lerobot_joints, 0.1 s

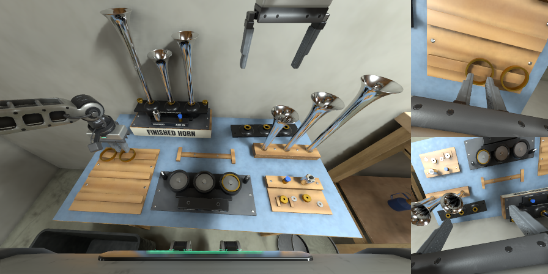R joints 124 34 -102 91 -62 97 -124, 442 -146 383, 0 0 -100, 0 100 0, 110. L joints 87 62 -113 99 -96 65 -145, 420 333 59, 0 0 -100, 5 100 0, 24. Torso joints 462. Base. Head 0 52. Camera 115 0 520, 62 0 -78, 0 -100 0
{"right_j1.pos": 123.5, "right_j2.pos": 33.8, "right_j3.pos": -101.8, "right_j4.pos": 90.7, "right_j5.pos": -62.3, "right_j6.pos": 97.2, "right_j7.pos": -124.2, "right_grip.pos": 100, "left_j1.pos": 86.9, "left_j2.pos": 62.5, "left_j3.pos": -112.8, "left_j4.pos": 98.9, "left_j5.pos": -95.7, "left_j6.pos": 65.2, "left_j7.pos": -144.8, "left_grip.pos": 22, "t1.pos": 461.6, "forward.pos": 0.0, "left.pos": 0.0, "turn_left.pos": 0.0, "pan.pos": 0.0, "tilt.pos": 51.6}

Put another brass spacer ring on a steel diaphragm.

{"right_j1.pos": 123.5, "right_j2.pos": 33.9, "right_j3.pos": -101.8, "right_j4.pos": 90.8, "right_j5.pos": -62.4, "right_j6.pos": 97.1, "right_j7.pos": -124.2, "right_grip.pos": 100, "left_j1.pos": 83.8, "left_j2.pos": 60.7, "left_j3.pos": -113.9, "left_j4.pos": 96.4, "left_j5.pos": -97.0, "left_j6.pos": 61.4, "left_j7.pos": -144.3, "left_grip.pos": 22, "t1.pos": 462.2, "forward.pos": 0.1, "left.pos": 0.0, "turn_left.pos": 0.0, "pan.pos": 0.0, "tilt.pos": 51.5}
